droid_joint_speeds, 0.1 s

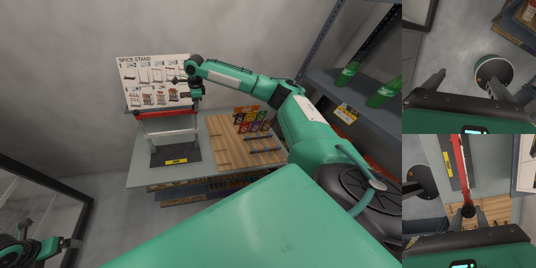R joints 79 42 -73 89 81 -99 -28, 652 -258 1215, 0 0 -100, 96 -29 0, 31. L joints 62 86 -103 124 63 -58 46, 343 438 988, 0 0 -100, 0 -100 0, 110. Torso joints 865. Base. Head -26 49. Camera 125 -34 1653, 59 -28 -75, -43 -90 0

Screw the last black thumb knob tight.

[-0.10, -0.02, 0.13, -0.03, -0.05, -0.06, 1.84, 1.00, 0.00, 0.00, 0.00, 0.00, 0.00, 0.00, 0.00, 0.00, 0.001, 0.000, 0.000, 0.00, 0.00, 0.00]
